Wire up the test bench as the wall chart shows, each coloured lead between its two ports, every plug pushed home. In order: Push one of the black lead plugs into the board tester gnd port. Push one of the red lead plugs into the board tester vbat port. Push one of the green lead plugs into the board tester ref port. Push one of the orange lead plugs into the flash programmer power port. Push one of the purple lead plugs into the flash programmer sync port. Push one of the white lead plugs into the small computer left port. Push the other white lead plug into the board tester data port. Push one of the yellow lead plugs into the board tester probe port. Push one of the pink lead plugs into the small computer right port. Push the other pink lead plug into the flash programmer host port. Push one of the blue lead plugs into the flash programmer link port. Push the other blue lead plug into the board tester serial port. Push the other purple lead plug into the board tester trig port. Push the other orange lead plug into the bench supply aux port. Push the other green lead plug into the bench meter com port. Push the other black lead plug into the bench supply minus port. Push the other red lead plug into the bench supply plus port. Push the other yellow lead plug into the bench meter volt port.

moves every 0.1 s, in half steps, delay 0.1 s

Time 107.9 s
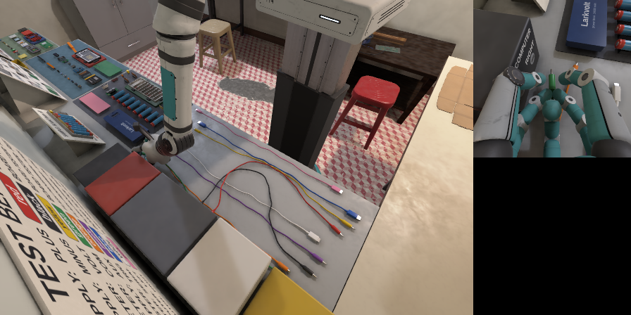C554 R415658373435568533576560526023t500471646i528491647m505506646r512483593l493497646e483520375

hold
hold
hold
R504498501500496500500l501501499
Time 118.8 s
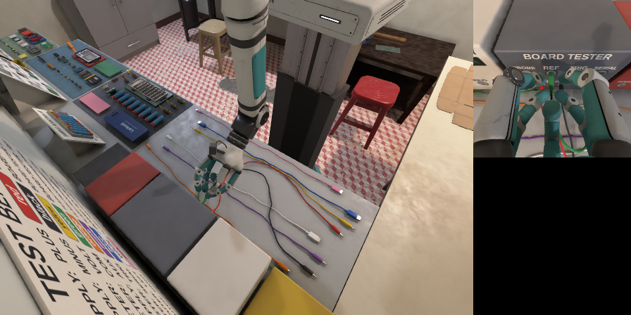C554 R476639325448556436483567572026t500471646i528491647m507510646r512483593l489496646e505502359

R510474550501510498500
R505480553501516498500
R498490554501524498500
R495500551503530499500
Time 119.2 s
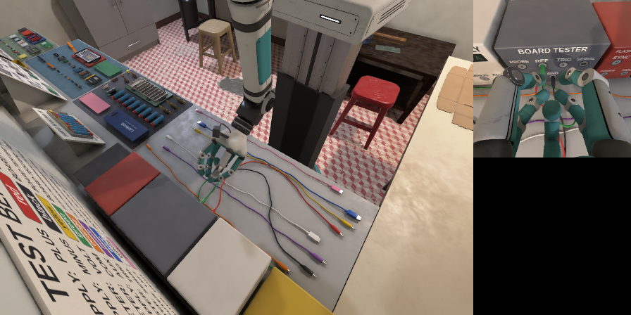C554 R478634335444557440489567574026t500471646i528491647m507510646r512483593l489496646e505497360

R489506549503534499500
R484510545503536497500
R477512541501538496500
R470512536501538496500
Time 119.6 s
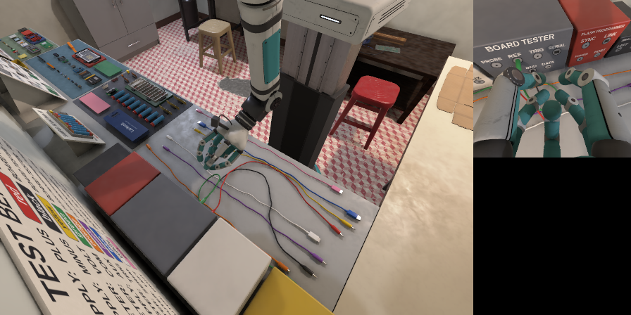C554 R475635346433559456508565575026t500471646i528491647m507510646r512483593l489496646e509497358

R467510533503538497500
R463510527503538497500
R459510522501538496500
R455510520501538496500
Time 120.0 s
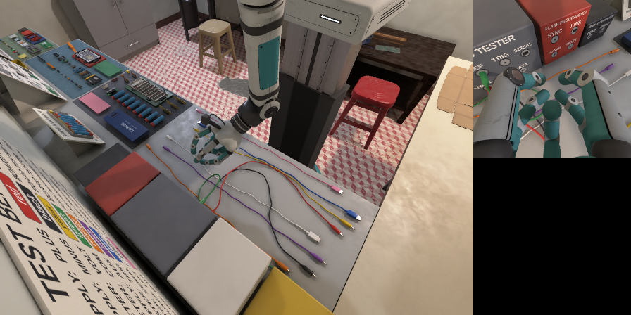C554 R468638353425561477530564571026t500471646i528491647m507510646r512483593l489496646e510498358

R453508520501538496500
R451508519499538496500
R451508519499538496500
R451510519499536496500
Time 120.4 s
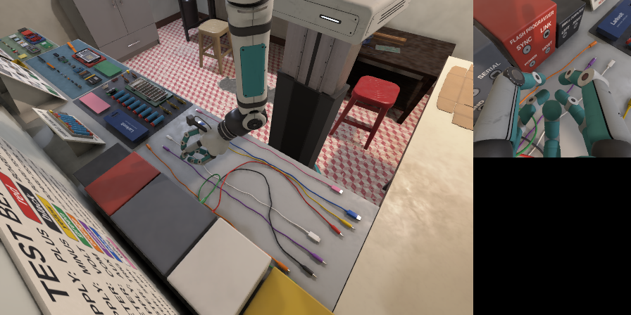C554 R457640357423564499551563559026t500471646i528491647m507510646r512483593l489496646e506498359

R451510519499536496500
R451510519499538496500
R451510519499538496500
R451510519499536496500
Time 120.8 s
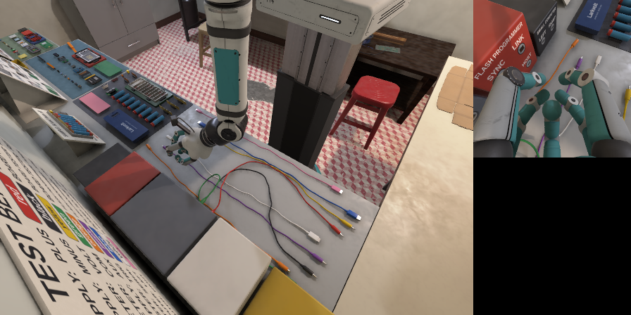C554 R447643361428566519567561542026t500471646i528491647m507510646r512483593l489496646e501500362

R453512520499536496500
R452514522497536497500
R454516522497534497500
R456518523497532497500
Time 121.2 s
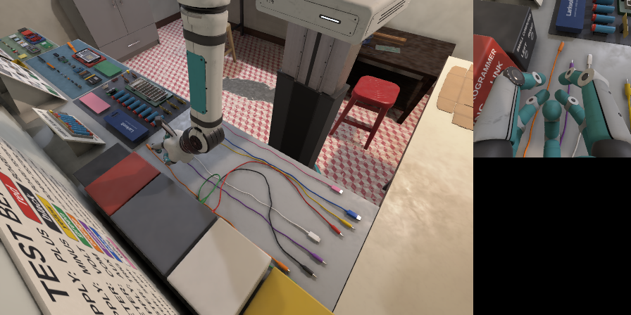C554 R437646365438569537578559522026t500471646i528491647m507510646r512483593l489496646e495505366

R461516520499526497500
R468514519499518497500
R478510516498512499500
R484506509
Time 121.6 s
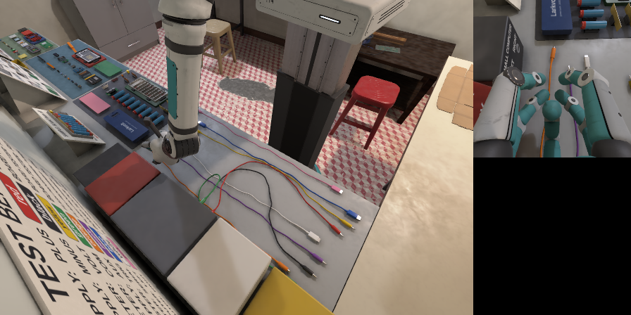C554 R428650369448571547582557505026t500471646i528491647m507510646r512483593l489496646e489512369

R492502506500502500500
hold
R499498502
hold
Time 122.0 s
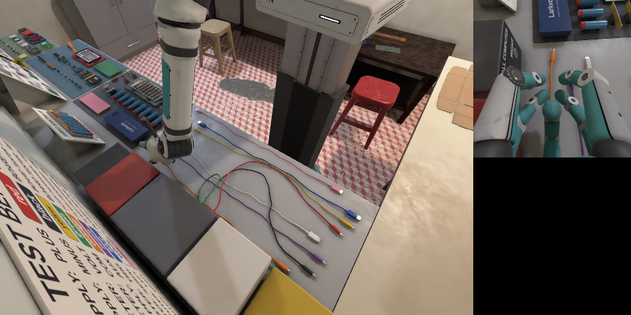C554 R426651370449571549582557503026t500471646i528491647m507510646r512483593l489496646e488514370

R499500504
R490502511501498503500
R478508522504496506500
R464516536506494506500
R454524548508492507500
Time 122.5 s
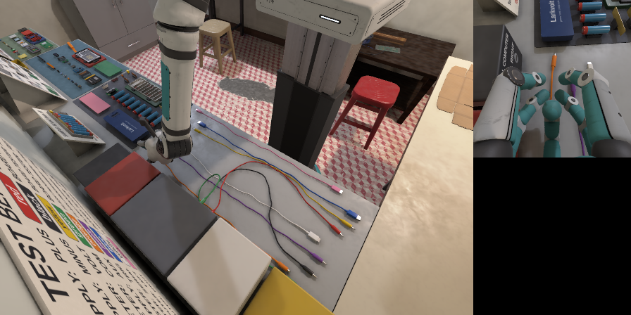C554 R423652373446569549580559506026t500471646i528491647m507510646r512483593l489496646e487515371

R455530546506492508500
R463538540502494505500
R475536529
R485530520
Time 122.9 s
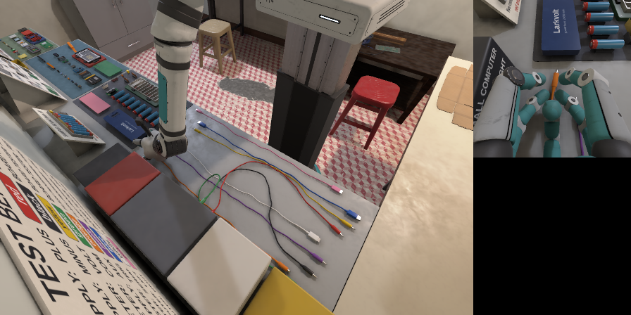C554 R413660382442565549578562511026t500471646i528491647m507510646r512483593l489496646e482524377

R492520512
R497512509
R499508504
hold
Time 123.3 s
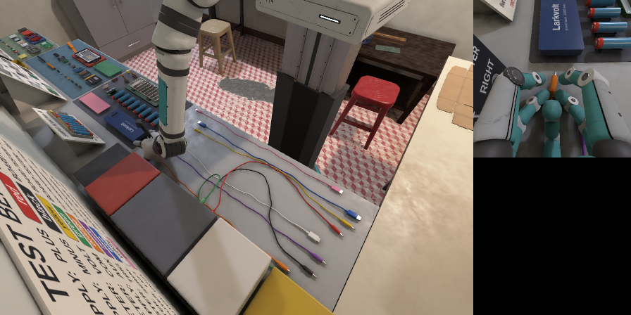C554 R411664384441565549578562512025t500471646i528491647m507510646r512483593l489496646e480529379

R501502503m500501501
Rm498501501l497501502
Rm497502501l497502502
Rm496503501l496504502
R499502502500500500500m493500499l502506499
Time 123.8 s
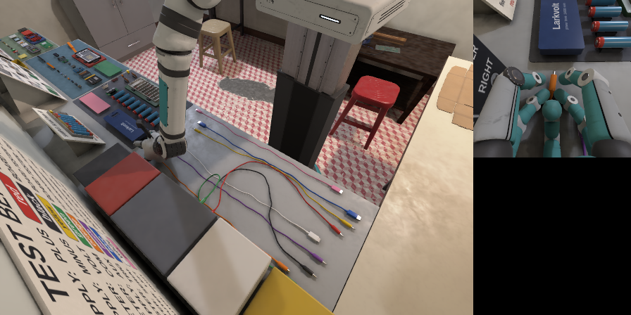C554 R411664384441564549578562512025t500471646i528491647m507508646r512483593l490496646e480530379

hold
Rl502506499
Rm494500499l502506499
R503502503500500500500
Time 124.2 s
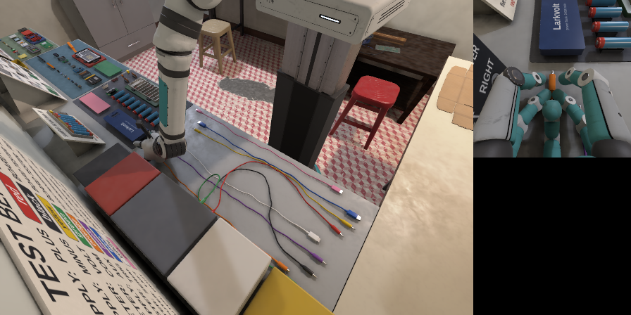C554 R411664384441564549577562512023t500471646i528491647m505507646r512483593l492497646e480530379

hold
hold
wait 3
R501496504
R501490504
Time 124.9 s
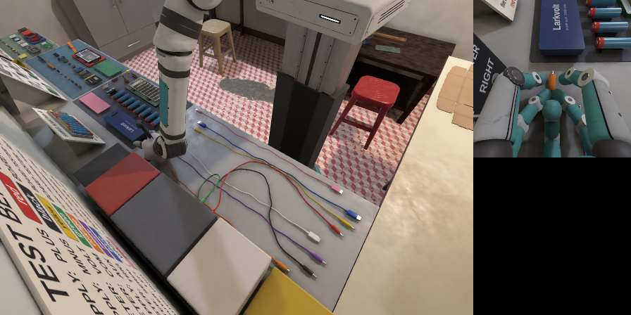C554 R411664384441564549577562512023t500471646i528491647m504506646r512483593l492497646e481531379

R501480503
R502472501m502494497l506498497
R502474501m502493497l509497496
R501480503m501492496
